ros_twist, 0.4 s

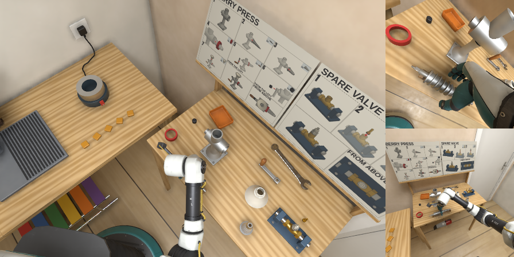R 466 -346 894, -16 13 -98, 75 -62 -21, 67, tips 15 6 125, 21 88 125, 4 88 125, -12 89 122, -27 88 110. Base. Camera 121 -426 1968, 45 8 -89, 16 -99 0

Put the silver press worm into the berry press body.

twist: {linear: {x: -0.004, y: 0.002, z: -0.021}, angular: {x: 0.00, y: 0.00, z: 0.00}}
gripper: {position: 0.066}
thumb: {thumb_x: 0.000, thumb_y: 0.005, thumb_z: 0.001}
index: {index_x: 0.000, index_y: -0.005, index_z: 0.000}
middle: {middle_x: 0.000, middle_y: -0.005, middle_z: 0.000}
ring: {ring_x: 0.000, ring_y: -0.004, ring_z: 0.000}
little: {little_x: 0.000, little_y: -0.004, little_z: 0.001}
cmd_vel: {linear: {x: 0.000, y: 0.000}, angular: {z: 0.000}}
